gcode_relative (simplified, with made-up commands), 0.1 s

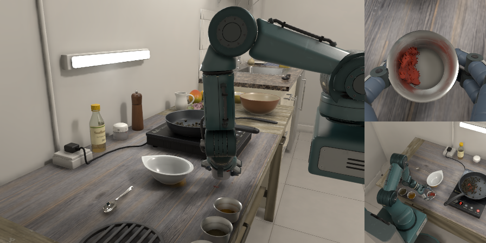R 377 20 49, 19 -73 -66, -97 -25 0, 53, tips 0 -37 122, 10 32 123, -10 30 123. Camera 158 744 426, 42 -86 -30, -90 -44 1

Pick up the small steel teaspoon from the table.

G91 G1 X0.2 Y0.2 Z-5.5 A0.6 B0.1 C-1.1 S38.6
